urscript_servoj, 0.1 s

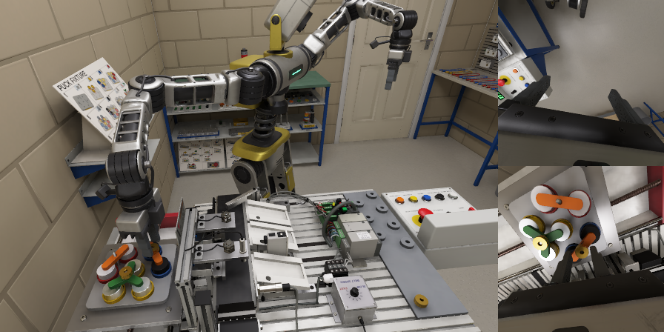R joints 79 127 -94 81 -82 79 106, 67 -693 999, 0 0 -100, -44 90 0, 34. L joints -32 134 43 108 -55 81 -137, 397 244 1162, 0 0 -100, 0 100 0, 110. Torso joints 476. Base. Camera 512 -958 1485, -46 71 -53, 85 52 -4
servoj([1.3845, 2.2156, -1.6319, 1.4068, -1.4229, 1.3858, 1.8582]) # right
rq_move(176) # right
servoj([-0.5619, 2.3310, 0.7543, 1.8926, -0.9646, 1.4159, -2.3865]) # left
rq_move(0) # left
set_torso([0.476])
set_base([0.000, 0.000, 0.0000])

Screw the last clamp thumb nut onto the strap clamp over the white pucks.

servoj([1.3474, 2.2306, -1.5241, 1.4091, -1.4136, 1.4678, 1.8055]) # right
servoj([-0.5611, 2.3312, 0.7548, 1.8915, -0.9637, 1.4172, -2.3874]) # left
set_base([0.000, 0.000, -0.0002])
